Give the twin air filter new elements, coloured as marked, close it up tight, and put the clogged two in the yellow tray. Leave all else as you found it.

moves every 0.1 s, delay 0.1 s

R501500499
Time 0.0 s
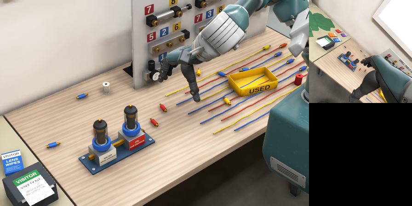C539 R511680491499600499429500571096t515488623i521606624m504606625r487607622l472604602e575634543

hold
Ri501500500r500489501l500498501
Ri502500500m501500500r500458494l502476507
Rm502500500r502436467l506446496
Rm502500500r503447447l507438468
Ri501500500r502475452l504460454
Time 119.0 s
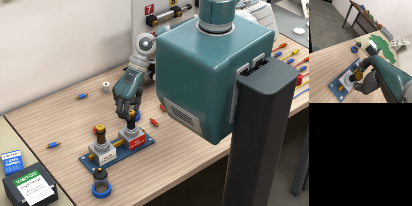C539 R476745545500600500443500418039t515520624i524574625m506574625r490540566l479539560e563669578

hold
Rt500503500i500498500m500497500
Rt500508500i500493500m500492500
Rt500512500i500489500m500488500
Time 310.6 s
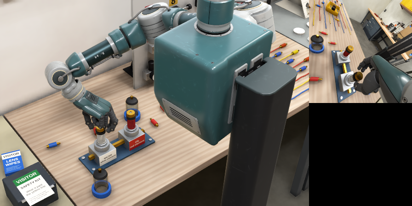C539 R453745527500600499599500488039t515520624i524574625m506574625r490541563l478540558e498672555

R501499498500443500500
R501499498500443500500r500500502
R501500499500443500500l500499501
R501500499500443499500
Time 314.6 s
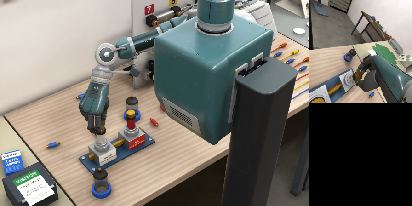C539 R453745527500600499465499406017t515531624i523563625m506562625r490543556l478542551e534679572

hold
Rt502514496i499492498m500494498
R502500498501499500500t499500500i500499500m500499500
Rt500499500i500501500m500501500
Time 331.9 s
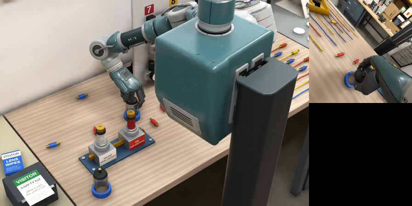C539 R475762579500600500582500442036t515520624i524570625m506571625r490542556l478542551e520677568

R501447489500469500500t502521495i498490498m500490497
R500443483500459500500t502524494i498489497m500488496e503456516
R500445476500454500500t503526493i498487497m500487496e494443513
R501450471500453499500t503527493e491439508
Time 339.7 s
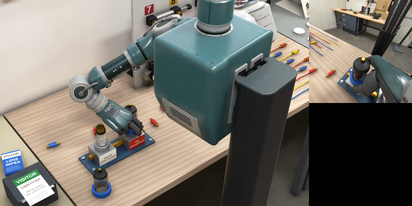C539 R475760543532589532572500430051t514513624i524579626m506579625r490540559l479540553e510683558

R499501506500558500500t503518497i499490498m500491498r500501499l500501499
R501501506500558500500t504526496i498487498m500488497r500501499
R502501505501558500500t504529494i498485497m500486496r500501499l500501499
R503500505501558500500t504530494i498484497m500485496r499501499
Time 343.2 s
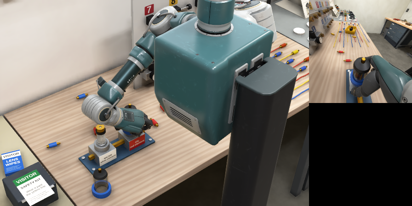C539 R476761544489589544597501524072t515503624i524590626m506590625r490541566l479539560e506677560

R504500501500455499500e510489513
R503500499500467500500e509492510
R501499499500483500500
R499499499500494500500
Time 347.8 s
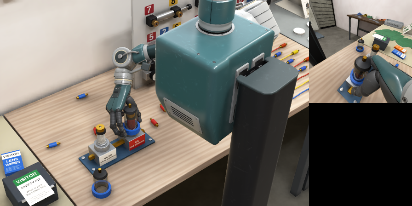C539 R475761545536589473440500420071t514504625i524590626m506590626r490543558l478541552e544689569

R499498494500442500500
R501498494501442500500r500500504l500499504
R502499494501442500500t500501500l500500502
R502499494500442500500
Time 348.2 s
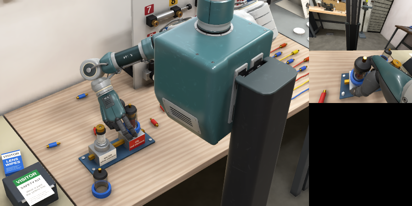C539 R475761544543589512527500404072t515503625i524590626m507590626r490540565l478539559e520687562

R503499495500442499500
R504499495501442499500l501500500
R505500496501442500500
R505500497500443500500
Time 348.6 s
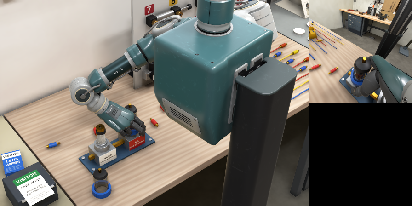C539 R476761544521589541589500454071t515504625i524590626m507590626r490540566l479539559e509683558

R506500498499443500500
R505500498500443500500
R505499500500444500500
R505499500500446499500
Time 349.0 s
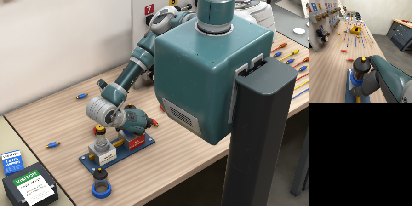C539 R476761544484589543594501534071t515504625i524590626m507590626r490540566l479539559e507677560

R504499500500455499500e508486513
R503500499500467500500e511493511
R501500500500482500500
hold
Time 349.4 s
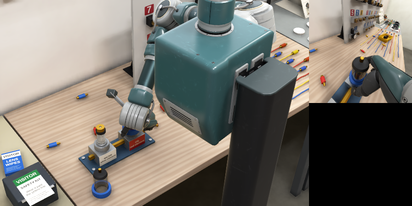C539 R477761544464589527560500580071t515504625i524590626m507590626r490540566l479539559e509672565

hold
R500500498
Rt500501500m500497500
Rt500507500i500494500m500492500
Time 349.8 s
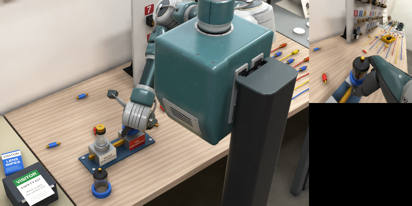C539 R477761544463589526558500582071t515504625i524590626m507590626r490540566l479539559e510671565

Rt500511500i500490500m500488500
Rt500511500i500490500m500489500
Rt500508500i500491500m500494500
Rt500497500m500499500
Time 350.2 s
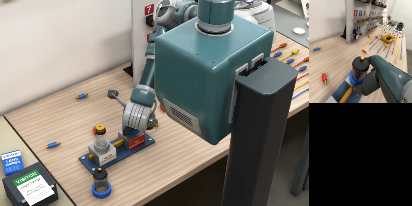C539 R477761544463589526558500581054t515511625i524581626m507580626r490540566l479539559e510671565

R499499499500502500500t501514499i499493499m499491498r500500499l500500499
R499500498500511500500t502532493i498485497m499483495r500500497l500500497
R498500497500523500500t504547486i498479495m499477492
R496500497501539500500t504544487m500479493r500500497
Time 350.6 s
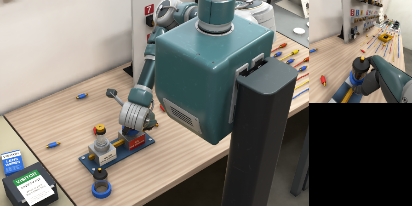C539 R477761544466589530566500575051t515512625i524578626m506578625r490540564l479539558e510672565

R495499497501550500500t504542488m500478493r500500497l501501498
R495500498501556500500t504536490i498482496m500480494l501501498
R495500499501558500500t503529494i498485498m500483496r500500497l501501498e495511489
R495500501501558500500t503522496i498489498m500487497r500500497l500500498e493504492
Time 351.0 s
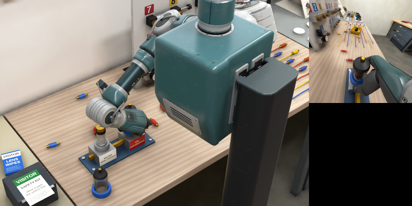C539 R476761543493589545599500515051t514513624i524578625m506579625r490540561l479540555e509680560

R494500502501558500500t502517498i499492499m500489498l500500498e496498497
R495500503501558500500t503514498i499493499m500491498r500501497l500500498e502502500
R495500504501558500500t502513499i499494499l500501498
R496500505501557501500t503517498i499491499m500489497
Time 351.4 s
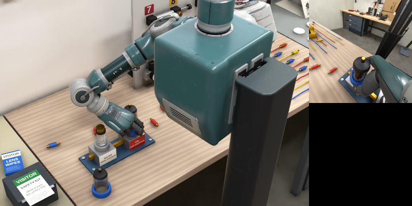C539 R476761543529589536578500438052t515512624i524579625m507579626r490541558l479540553e507682558

R498500506501557501500t503523496i498487498m499485496r500501499
R499500506501558501500t503528495i498485498m499483496
R500500506500558500500t503530494i498484497r499501499
R501500506500558500500r499501499
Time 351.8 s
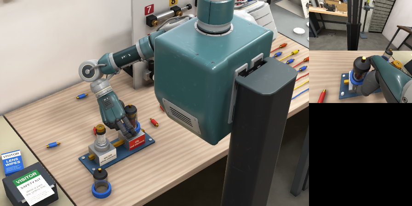C539 R475761544545589504509500400051t515513624i524579625m506579625r490542557l478541551e518685562

R502500505501558500500
R503500505501559500500t503528495i499485498r500501499
R504500504501557500500
R504499503501547500500t503526495i499487498m500485496
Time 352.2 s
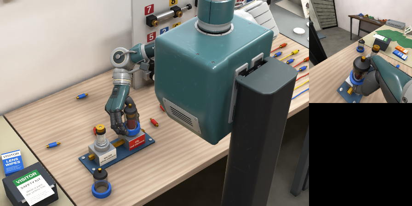C539 R475761545534589469434500425051t515513624i524579625m506579626r490542556l478541551e542687570

R503499501501534500500t502525496
R502500500501519500500t503523496i498488498m500486496
Rt503522496
Rt503522497m500486497
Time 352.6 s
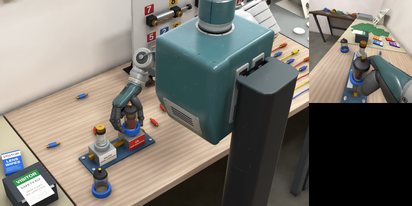C539 R475761546519589458409500458051t515513624i524579625m506579625r490543556l478541551e560686571

R501499499500500500500
R501499499t502524496
hold
Rt501519498i499491499m500489498
Rt500506500i500497500m500496500
Rt500499500i500501500m500501500
Rt500499500i500501500m500501500
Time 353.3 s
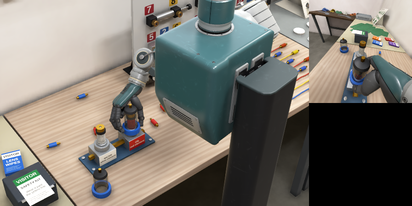C539 R475761546519589458409500458054t515511625i524580626m506580626r490543556l478541551e561686571

R501500498501498500500t500498500i500502500m500502500
R500500498501489500500t500498500i500502500m500502500
R498500497500477500500t500495500i500505500m500506500r500499501l500499501
R497500496500461500500t500493500i500509500m500510500r500497503l500499504
R497500495500449500500m500508499r500500505l500499503
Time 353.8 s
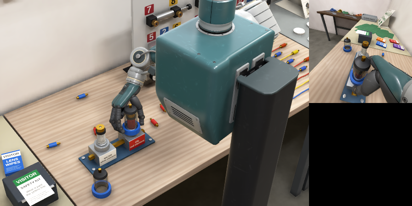C539 R476761546523589461414500450058t515509625i524583626m506583626r490543556l478541551e556686571

R496499495500443500500t500497500i500504500m500504500r500499504l501499506
R497498494500442499500m500500499r500500506
R499498494501442500500i500499500m500499500r500499505l501499504
R501499494501442500500r500500504
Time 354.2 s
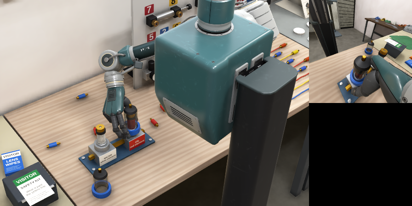C539 R475761545544589489476499403072t515503625i524591626m506591626r490541562l479540557e529686567

R502499494500442500500r500500502
R503499494500442499500l500500501
R503499495501442500500r500500501
R504500496501442500500
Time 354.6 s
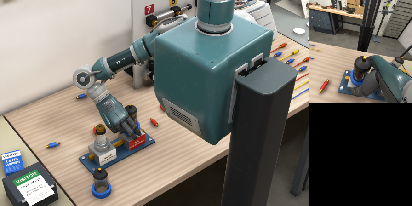C539 R475761544538589524554500416072t515503625i524590626m506590625r490540565l479539559e512684559

R504499496500442500500
R505499497500443499500
R505499497500443500500
R505500499500443500500
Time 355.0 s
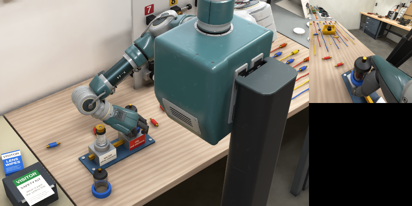C539 R476761544507589545599500483072t515503625i524590626m506590625r490540566l479539560e506679558

R506500500500443500500
R505500500500446499500e506485513
R504499500500455499500e510489513
R503499500500467500500
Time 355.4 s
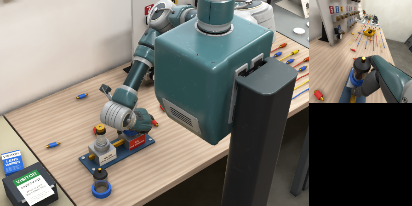C539 R476761544476589539585501552072t515503625i524590626m506590625r490540566l479539560e506672562

R501499499500482500500
hold
hold
hold
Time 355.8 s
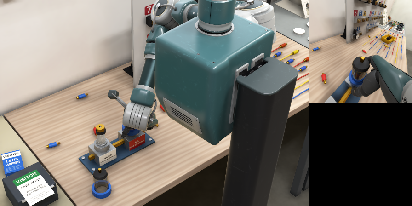C539 R477761544463589526558500582072t515503625i524590626m506590625r490540566l479539560e508669564

R500500499500500500500t500502500i500498500m500497500
R500500500t500507500i500493500m500492500
Rt500511500i500489500m500488500
Rt500511500i500489500m500489500
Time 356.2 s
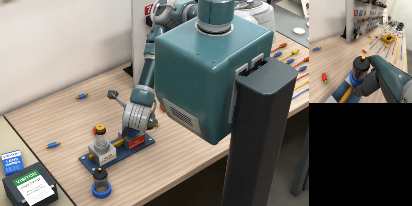C539 R477761544463589526558500582067t515505625i524588626m506587625r490540566l479539560e508669565

Rt500508500i500496500m500495500
R500500498500502500500t500499500m500499500
R499500498500511500500t501516498i499492499m500492498r500500499l500500499
R498500497500524500500t503533493i498483497m500484495r500500497l501500497
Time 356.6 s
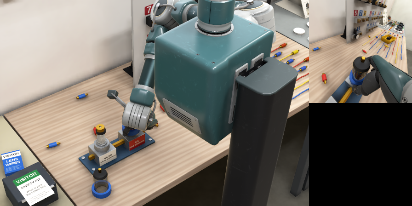C539 R477761544463589526559500581054t515511625i524580626m506580626r490540566l479539560e508669565

R497500497501539500500t505545486i498477495m500478492
R496500497501551500500t504543487i498479495m499479493r500500497
R495499498501556500500t504541488i498478495m499478493r500500497l501500497
R495499499501557500500t504537490i498480496m499480494
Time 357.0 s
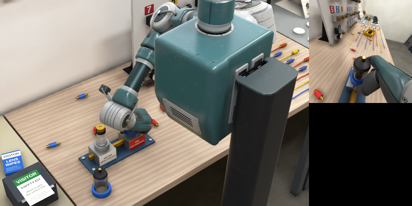C539 R476761544480589541590500543050t514513624i524579625m506579625r490540563l479539557e508677561

R495500500501557500500t504530493i498483497m500483496r500500497e497508492
R495500501501558500500t503524496i498487498m500486497r500500497l500500498e498503496
R495499502501558501500t503519497i499490499m501489498l500500498
R496500504501558501500t502515498i499491499m501490498r500501497l500500498
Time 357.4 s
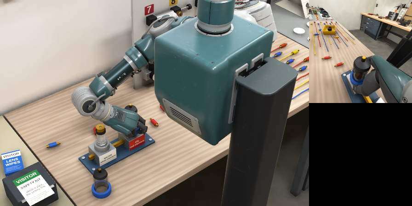C539 R476761543516589542593500464051t514513624i524579625m506579625r490540560l479539554e507681557

R496500505500557500500t502513499i499492499m500491499l500501498
R497500505500557500500t503515499i499491499m500490498
R499500506501558501500t503522497i499488498m499487497r499501499
R500500506502558500500t503527495i499485498m500484496l500501499
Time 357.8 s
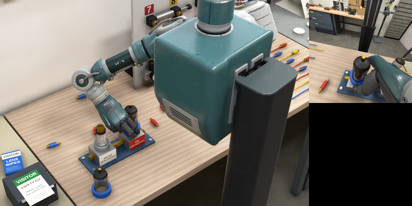C539 R475761544542589517539499408052t515512624i524579626m506579626r490541557l479540552e514685560

R501500506501558500500t503529494i498484497r499501499
R502500505501558500500r500502499
R503500504501558500500t504528495l500501500
R504500503501556500500t504526495i498485498
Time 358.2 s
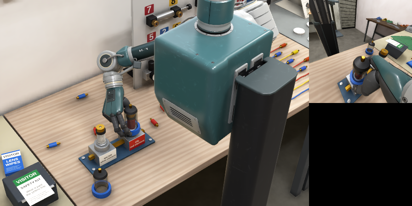C539 R475761545542589481459500409051t514513624i524579625m506579626r490542556l478541551e535687568

R504500502501547500500
R503499501501535501500t503524496i498487498m499486496
R502499500501519500500t503522497
R501499499501507500500t503521497i499488498m499487497
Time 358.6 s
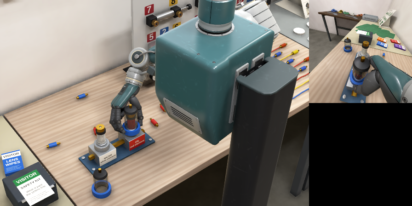C539 R475761545522589459412500453051t515513624i524579626m506579625r490543556l478542551e559687570

Rm500487497
Rt504523496
Rt503518498i499491499m500490498
Rt501506500i499497500m500497500
Rt500499500i500501500m499500500
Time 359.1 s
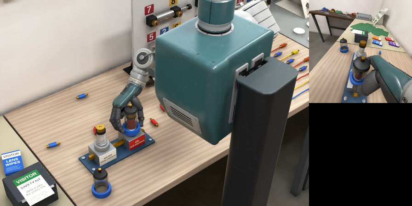C539 R475761545519589459409500458053t515511625i524579626m506579626r490543556l478542551e561687570

R501500498t500499500i500501500m500501500
R501500498500499500500t500498500i500502500m500502500
R500500498500489500500t500498500i500502500m500502500
R499500498500476500500t500495500i500506500m500505500r500499501l500499501
R497500496500460500500t500493500i500510500m500510500r500500503l500500503
R497500495500449500500t500495500i500508500r500498506l500499504
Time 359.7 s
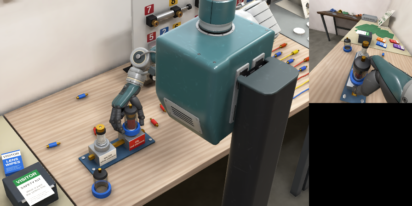C539 R476761546525589462417500445060t514508625i524583626m505583626r490543556l478542551e556687570

R496499494500444500500i500503500m501505500r500499503l501497504
R498499494501442500500m501500500r500498506l501498505
R499498494501442500500t501500500
R500498495501442499500r500499505
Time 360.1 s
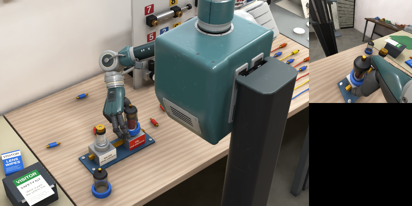C539 R475762545544589489476499403072t514503625i524590626m506591626r490541561l478539556e530687566

R501499494500442499500r500500502l500500502
R502499494500442500500
R504499495500442500500
R505499496501442500500
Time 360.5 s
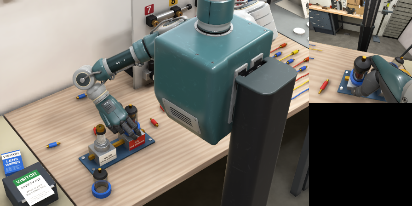C539 R475761544538589524554500416071t515503625i524590626m506590626r490540566l478539559e512684559

R505500496501442500500
R504500496500443500500
R505500498500443499500
R505499499500443499500
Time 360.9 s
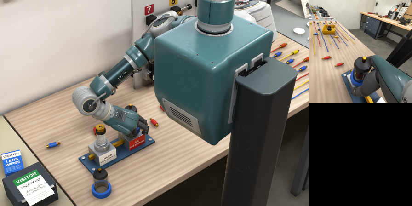C539 R476761544507589545599501483071t515503625i524590626m506590626r490540566l478539560e507680558

R505500499500443500500
R505499500499446500500e504481513
R504500500500455499500e510489513
R503499501500467500500
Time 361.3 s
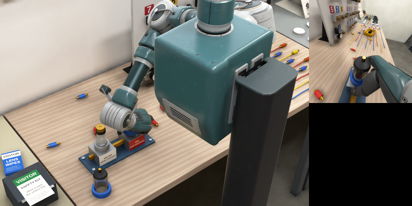C539 R476761544472589536580501560071t515503625i524590626m506590626r490540566l478539560e506673562

R501500499500482500500
hold
hold
hold
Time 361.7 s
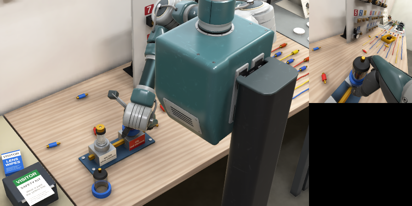C539 R477761544463589526558500582071t515503625i524590626m506590626r490540566l478539560e508670565

Rt500502500i500499500m500498500
Rt500507500i500493500m500492500
Rt500511500i500490500m500488500
Rt500511500i500490500m500488500
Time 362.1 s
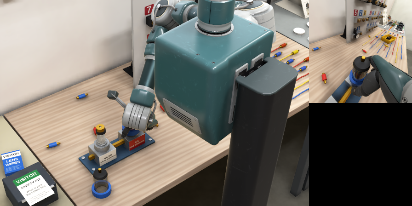C539 R477761544463589526558500581068t515505625i524588626m506588626r490540566l478539560e508670565

R500499499t500508500i500496500m500494500
Rt500499500i499500500m500499500
Rt501516498i499492499m500491497r500500499l501500499
R500500499500502500500t502533493i498483497m499483495r500500497l501500497
R499500498500509500500t504545486i498477495m499477492
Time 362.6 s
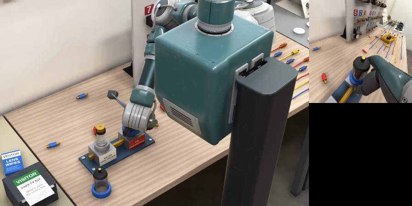C539 R477761544463589526558500581052t515512625i524580626m506579626r490540565l479539559e508670565

R499499498501519500500t504543487i498479496m499479493r500500497
R498499497501532500500t504541488i498479496m500478494r500500497l501501497
R496500498501542500500t504537490i499481496m500480494
R496500498501547500500t503530493i499484497m500483496r500500497
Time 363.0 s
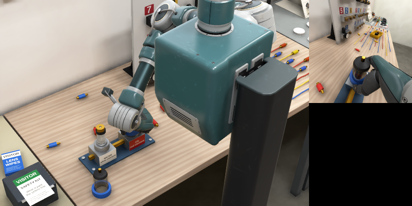C539 R477761543474589537581500558050t514513625i524579625m506578625r490540561l479540555e508674563

R496500499501546500500t503523496i499488498m500487497r500500497l500500498
R496499500500538500500t502518498i499491499m500489498l500500498
R497499500500528500500t502514498i499493499m500491498r500501497l500500498
R498500500501516500500t502512499i499494500m500492499l500501498
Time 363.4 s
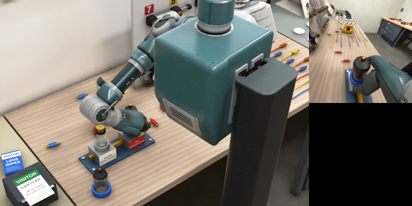C539 R476761543499589545600500503052t514512624i524579625m506579626r490540558l479540553e508681558

Rt503515498i499493499m500491498
Rt503522497i499489499m500488497r499501499
R500499501t504528495i499486498m500485496r499502499l500501500
R500499501500503500500t504530494i499485498m500484496
R498500501500521500500l500501500e495496499
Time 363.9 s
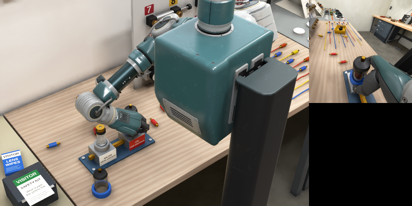C539 R476762543503589545600500494051t514512624i524579626m506578626r490542556l479541551e508682558

R496500502501542500500
R495499503501554500500t504528495i499487498m500486496
R496500504501552500500t504526496i499487498
R498500504501534500500t504524496i499488498m500487496
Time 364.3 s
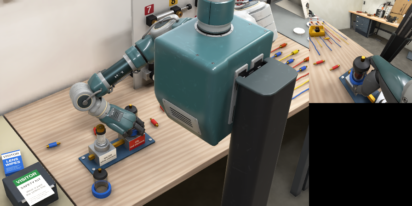C539 R476761543524589539586500448051t514512624i524579626m506578626r490543556l478542551e508683557

Rt504522497i499489498m500488497
R501499501501503501500t504521497
R501499501
R501499501500500500500t504522497
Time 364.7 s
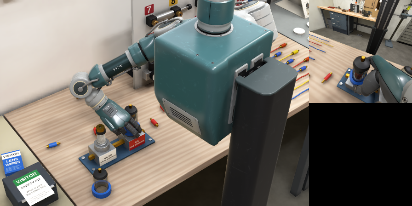C539 R475762543534589530566500425051t514512624i524579626m506579626r490543556l478542551e510685558

Rt504523497m499487497
Rt505524496i499488498
R500499501501503500500
R500500503501522500500m500486496
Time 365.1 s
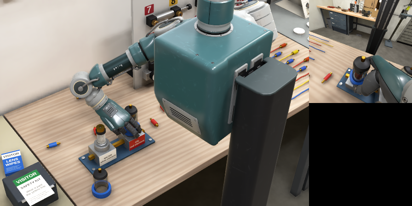C539 R475762543534589530566500425051t514513624i524579625m506579626r490543556l478542551e511685558

R499500504501542500500t504525496i499487498
R499500506500553500500
R500499506500552500500
R501499504501535500500
